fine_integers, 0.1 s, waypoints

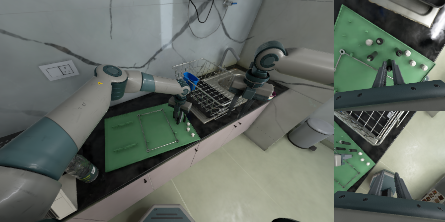R 509 -311 1119, 0 0 -100, -50 -87 0, 34. L 654 -77 900, 0 0 -100, -50 -87 0, 16. Base. Head 0 46. Camera 137 -3 1525, 69 0 -72, 0 -100 0
50930,-31124,111859,30339,-8060,4,3428,65400,-7736,89998,-30316,8150,24,1640,0,0,0,-11,8011

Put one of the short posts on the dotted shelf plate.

50913,-31191,111881,30354,-7924,-15,3428,65354,-7759,89997,-30329,8158,-25,38,-26,54,0,-31,8005
